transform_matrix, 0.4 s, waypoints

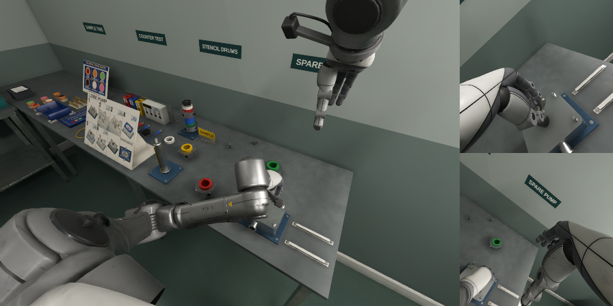R 558 74 508, 0 0 -100, 100 0 0, 104, tips 9 -10 133, 25 112 135, 7 113 135, -11 113 131. L 538 136 157, 1 0 -100, -98 18 -1, 10, tips 16 -38 134, 26 -63 135, 6 -63 135, -11 -47 60. Base. Head 31 41. Camera 128 46 719, 64 39 -66, 52 -85 0
right matrix: 0.000 1.000 -0.003 0.558 1.000 0.000 -0.002 0.074 -0.002 -0.003 -1.000 0.508; gripper: 0.104; thumb: 0.009 -0.010 0.133; index: 0.025 0.112 0.135; middle: 0.007 0.113 0.135; ring: -0.011 0.113 0.131
left matrix: -0.183 -0.983 0.011 0.538 -0.983 0.183 0.001 0.136 -0.003 -0.011 -1.000 0.157; gripper: 0.010; thumb: 0.016 -0.038 0.134; index: 0.026 -0.063 0.135; middle: 0.006 -0.063 0.135; ring: -0.011 -0.047 0.060
base: 0.000 0.000 0.000
head: 0.549 0.719

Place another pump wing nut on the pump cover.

right matrix: 0.000 1.000 -0.003 0.558 1.000 0.000 -0.002 0.073 -0.002 -0.003 -1.000 0.509
left matrix: -0.267 -0.964 0.009 0.505 -0.964 0.267 -0.002 0.093 -0.001 -0.009 -1.000 0.119; gripper: 0.000; thumb: 0.016 -0.057 0.127; index: 0.024 -0.052 0.132; middle: 0.007 -0.054 0.132
